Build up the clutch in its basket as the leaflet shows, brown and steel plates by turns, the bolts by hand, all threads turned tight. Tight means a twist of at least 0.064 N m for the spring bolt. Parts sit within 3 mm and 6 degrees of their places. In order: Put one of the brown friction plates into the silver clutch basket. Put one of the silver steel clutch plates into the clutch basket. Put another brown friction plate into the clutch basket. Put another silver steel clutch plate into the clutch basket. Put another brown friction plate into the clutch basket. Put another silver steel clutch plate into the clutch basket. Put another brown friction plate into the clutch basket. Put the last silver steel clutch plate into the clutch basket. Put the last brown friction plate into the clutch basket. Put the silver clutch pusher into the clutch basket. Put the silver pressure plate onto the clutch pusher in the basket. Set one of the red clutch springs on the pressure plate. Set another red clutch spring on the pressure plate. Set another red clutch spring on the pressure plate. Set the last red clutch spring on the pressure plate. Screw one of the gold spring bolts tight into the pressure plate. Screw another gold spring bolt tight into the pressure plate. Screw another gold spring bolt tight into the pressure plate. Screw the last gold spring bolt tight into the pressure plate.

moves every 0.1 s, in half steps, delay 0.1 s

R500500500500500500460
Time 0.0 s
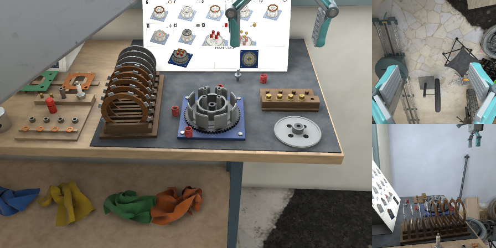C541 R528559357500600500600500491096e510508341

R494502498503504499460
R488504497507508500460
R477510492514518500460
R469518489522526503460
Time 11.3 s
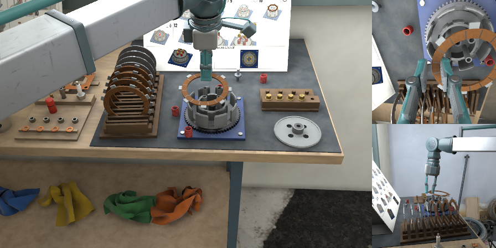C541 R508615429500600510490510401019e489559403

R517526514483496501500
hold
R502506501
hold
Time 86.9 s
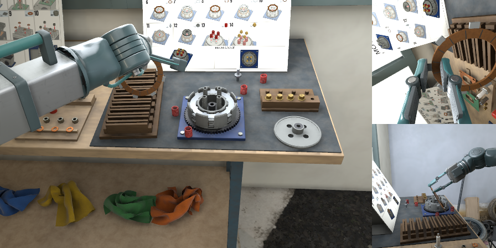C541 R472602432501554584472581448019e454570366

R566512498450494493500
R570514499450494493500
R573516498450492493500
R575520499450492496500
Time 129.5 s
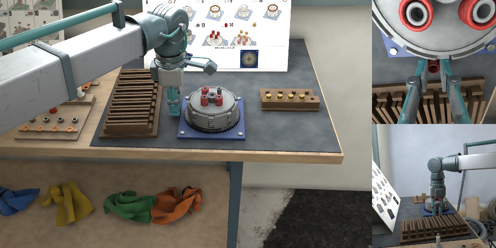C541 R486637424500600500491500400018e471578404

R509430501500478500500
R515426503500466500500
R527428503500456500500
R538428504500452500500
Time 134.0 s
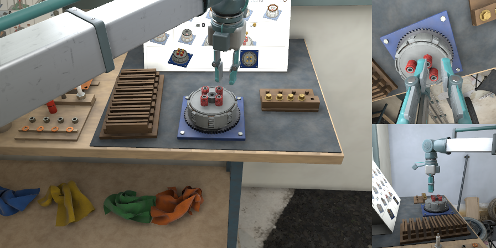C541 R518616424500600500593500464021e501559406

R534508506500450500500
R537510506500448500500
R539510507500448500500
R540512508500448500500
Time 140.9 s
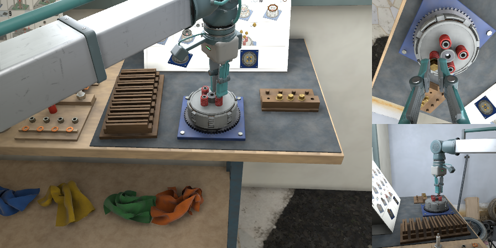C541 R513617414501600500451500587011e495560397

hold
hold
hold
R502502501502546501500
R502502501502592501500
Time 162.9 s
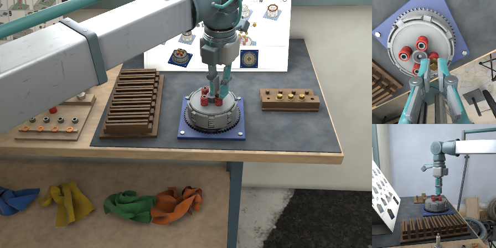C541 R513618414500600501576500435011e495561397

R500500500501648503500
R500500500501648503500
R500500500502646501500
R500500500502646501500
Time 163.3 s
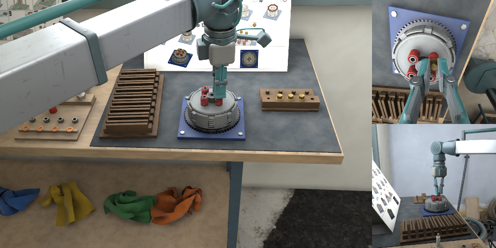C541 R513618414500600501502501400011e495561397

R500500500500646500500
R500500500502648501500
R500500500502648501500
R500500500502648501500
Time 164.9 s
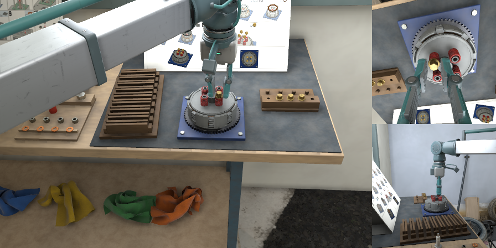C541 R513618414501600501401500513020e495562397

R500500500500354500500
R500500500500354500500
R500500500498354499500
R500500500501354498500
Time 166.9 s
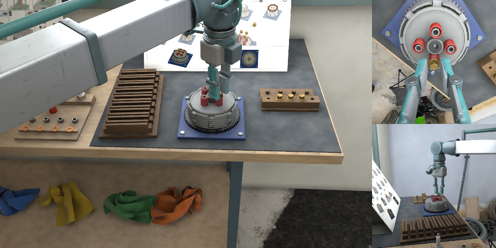C541 R513618414500600501563499578020e495562397

R500500500499376497500
R500500500501400498500
R500500500500438500500
hold
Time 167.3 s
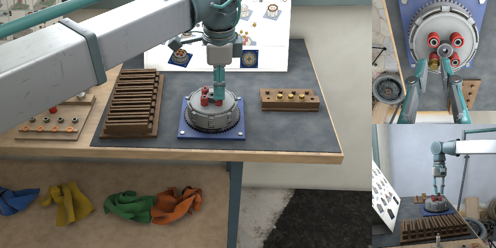C541 R513618414501600501499499600020e495562397

hold
R500500500500498500480
hold
hold
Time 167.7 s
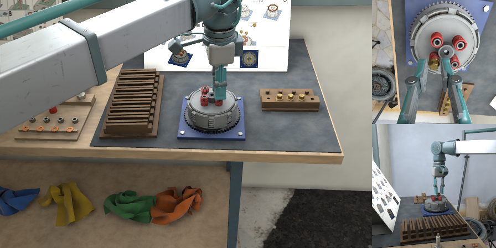C541 R513618414500600501491499600020e495562397

hold
hold
hold
hold
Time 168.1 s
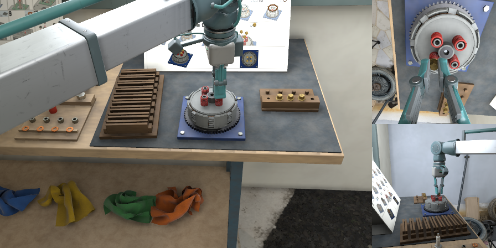C541 R513618414500600501491499600011e495562397

hold
R500500500500546500500
R500500500500594500500
R500500500499632502500
R500500500501642503500
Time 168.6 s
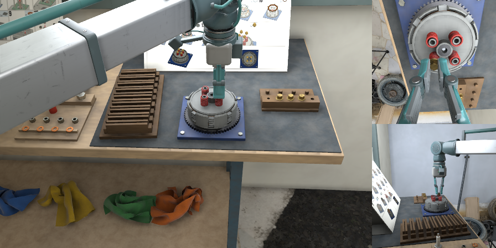C541 R513618414501600501521499598011e495562397

R500500500501646503500
R500500500502646501500
R500500500500648500500
R500500500502646501500
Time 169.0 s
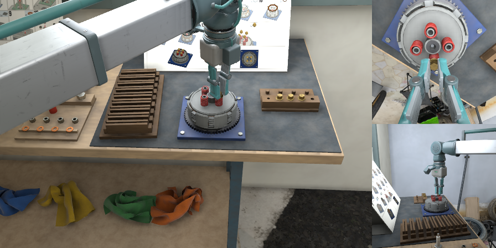C541 R513618414500600501586499551011e495562397

R500500500501648503500
R500500500501648503500
R500500500501648503500
R500500500502646501500
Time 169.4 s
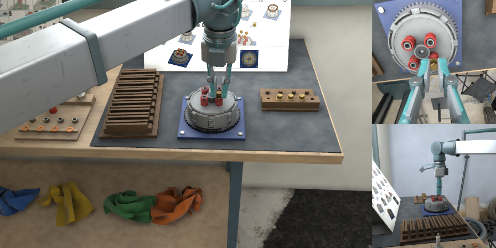C541 R513618414500600501596500470011e495562397

R500500500502646501500
R500500500502646501500
R500500500501648503500
R500500500501648503500
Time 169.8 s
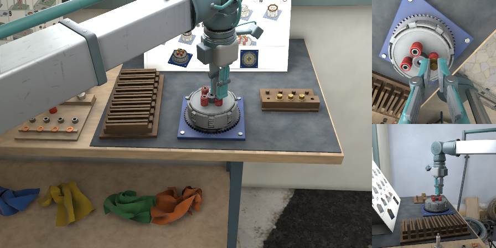C541 R513618414501600501543501410011e495562396

R500500500501648503500
R500500500502644501500
R500500500502626501500
R500500500500604500500
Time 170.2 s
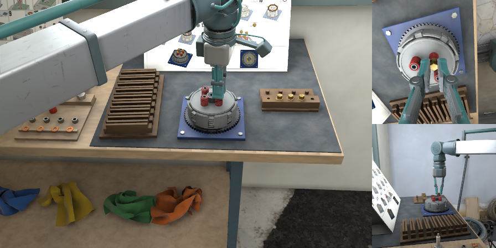C541 R513619414500600501462501407011e495562396

R500500500500566500500
R500500500500536500500
hold
hold
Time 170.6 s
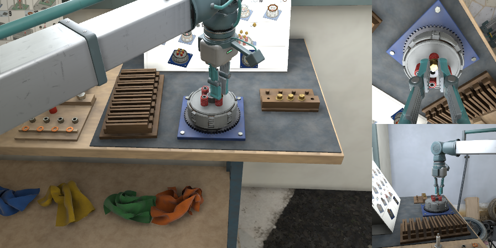C541 R513618414501600501431501427012e495562396

hold
R499500502500500500510
R499500502500500500508
hold
hold
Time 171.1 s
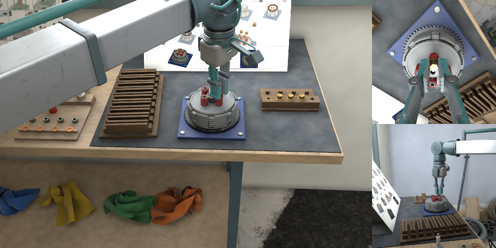C541 R513618414501600501431501428017e495562396

R500500500500494500500
R500500500500454500500
R500498500500410500500
R500496500498374499500
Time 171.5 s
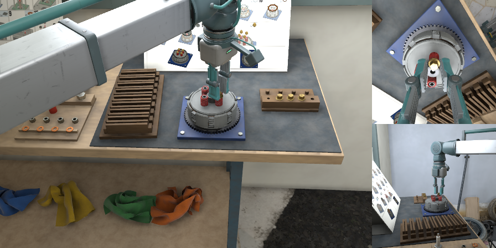C541 R513618414501600501435501424020e495562397

R501496498498358499500
R500496500498354499500
R500496500498352499500
R500496500498354499500
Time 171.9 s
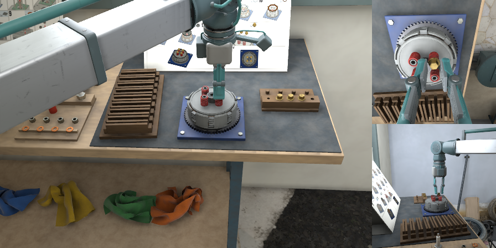C541 R513618414501600501504501400020e495561397

R500496500499354497500
R500496500499354497500
R500494500499360497500
R500478500498394499500
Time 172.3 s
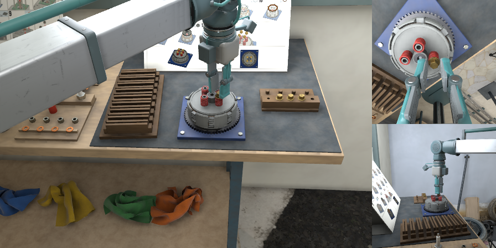C541 R513617414501600501576500436020e495561397

R500464500500434500500
R503464502500458500500
R506476502500460500500
R511492505498456499500
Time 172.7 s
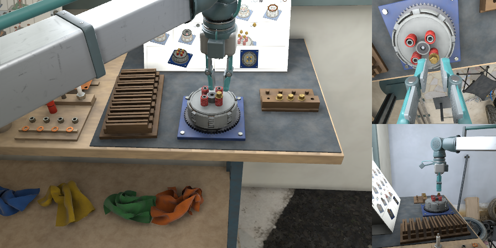C541 R513613414501600501598499480020e495557396

R519500508497452501500
R527506511497452501500
R537510513500452500500
R547516517500452500500
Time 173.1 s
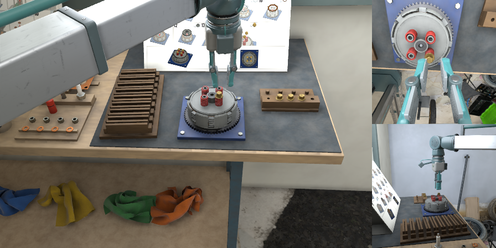C541 R516612415501600500600499506020e497556398

R554518519500452500500
R564522523500452500500
R571524523500452500500
R577526525500452500500
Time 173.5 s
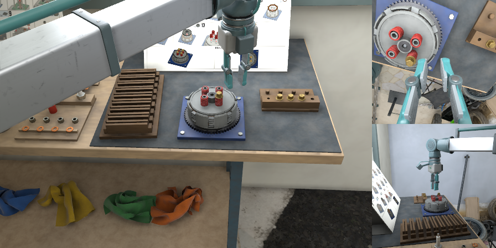C541 R524615419500600500594499533020e506558401

R580528527500452500500
R584530529498452499500
R582532528498452499500
R577530525500452500500
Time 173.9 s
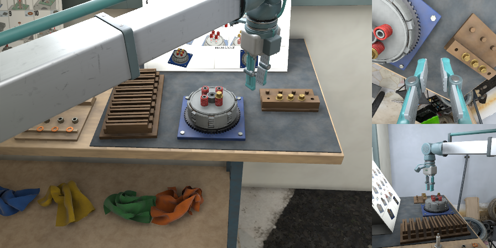C541 R537619423500600500582500558020e518562406

R568530521500454500500
R554528517500460500500
R539528514500470500500
R523520508500482500500
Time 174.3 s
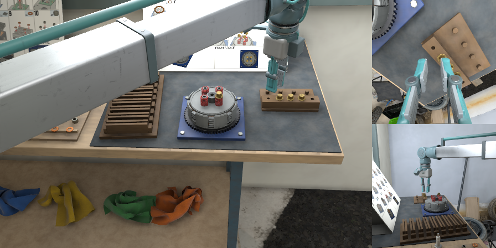C541 R549624427500600500564500577020e530567411

hold
hold
hold
hold
hold
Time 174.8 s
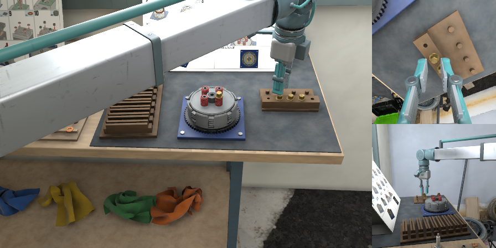C541 R552627428500600500557500582020e533569412

R500512500500510500500
R502522501501518498500
R502528501500518500500
R502524501
R500518500500504500500
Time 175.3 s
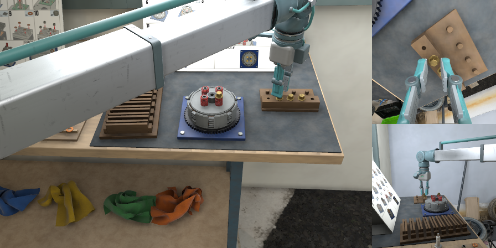C541 R552630428500600500563500578020e533572412

R500512500
R500508500
hold
R500502500500500500480
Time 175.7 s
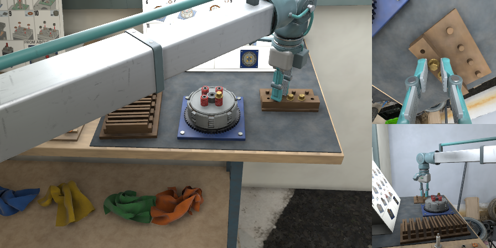C541 R552632428500600500564500577020e533574412

hold
hold
hold
hold
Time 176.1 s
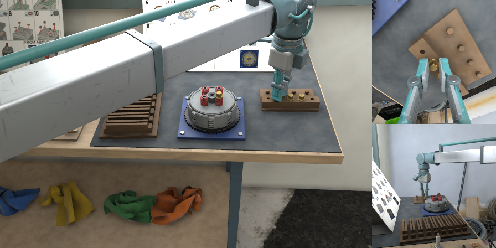C541 R552632428500600500564500577012e533574412

hold
hold
hold
R498476499500496500500
R496456499500490500500
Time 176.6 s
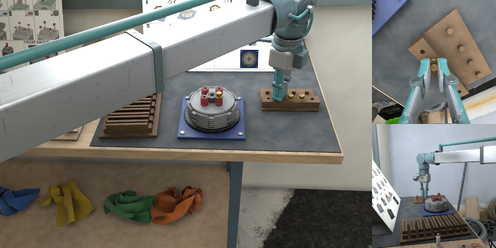C541 R552632428500600500564500577011e533574412

R488444499500476500500
R481450499500464500500
R471460497500454500500
R462466496500450500500
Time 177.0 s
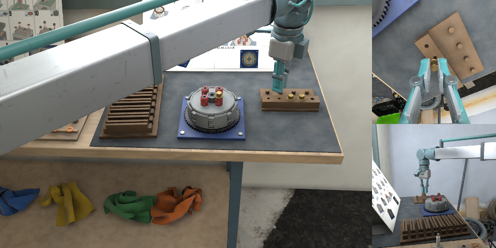C541 R551625428500600500556500583011e531567412

R452466497500450500500
R443468496500450500500
R434472494500450500500
R426474492499450502500
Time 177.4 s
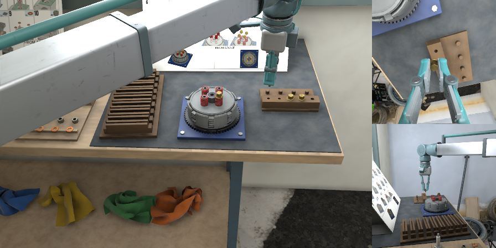C541 R544619427500600500530500595011e524562411

R421476493499450502500
R416476492500450500500
R412480492500450500500
R410484491500450500500
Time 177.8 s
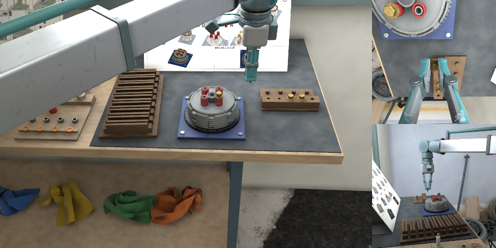C541 R531615426500600500502500600011e513559409

R412488492499450502500
R416494492499450502500
R423498492500450500500
R432502493500452500500
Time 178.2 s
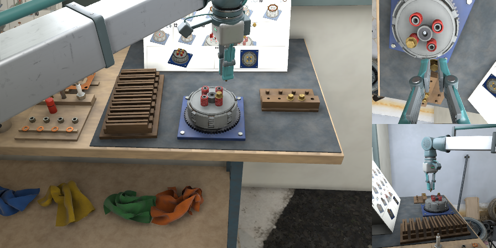C541 R516613424500600500473500596011e499557407

R447508496500460500500
R463512497500468500500
R479512498
hold
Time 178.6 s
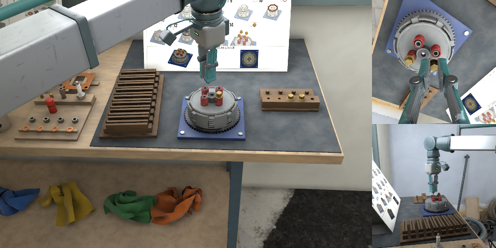C541 R507614424500600500450500587011e490557405

hold
hold
R500504500499498502500
R498508499
R500514500
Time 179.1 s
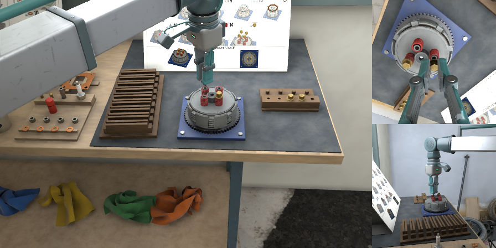C541 R505615423500600500447500585011e488558405

R500514500
R500514500
R500512500
hold
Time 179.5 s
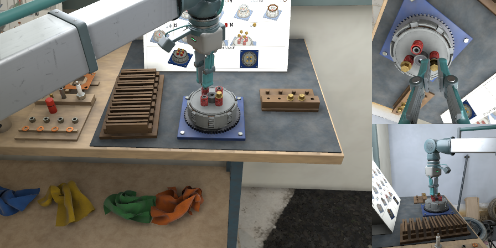C541 R505617423500600499446500584011e489560405

hold
hold
hold
R500502500500546500500
R500502500500594500500
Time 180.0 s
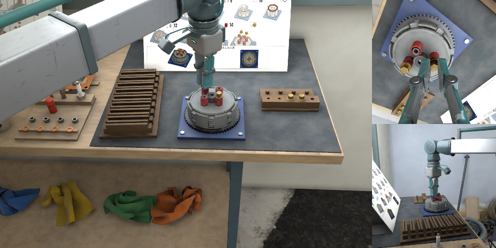C541 R505618423500600500446500584011e489561405

R500502500500632500500
R500502500500644500500
R500502500500646500500
R500502500498646499500
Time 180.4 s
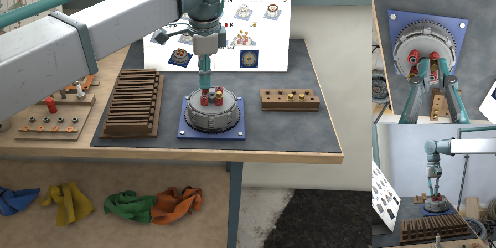C541 R505618424499600500503500600011e489561405

R500502500498646499500
R500502500498646499500
R500502500498648499500
R499502497498648499500
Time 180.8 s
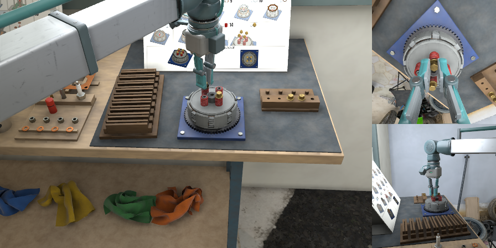C541 R505618424500600500576500565011e489561405

R499502497498648499500
R499502497500646500500
R499502497500646500500
R498502499500648500500
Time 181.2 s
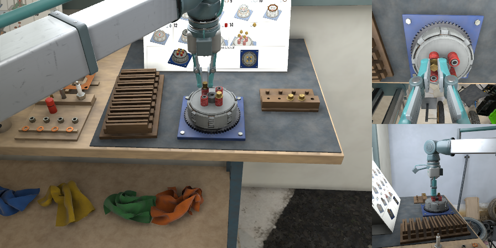C541 R506618424500600500599500487011e489561406

R498500499498648499500
R498500499498648499500
R498500499500646500500
R497500498500646500500
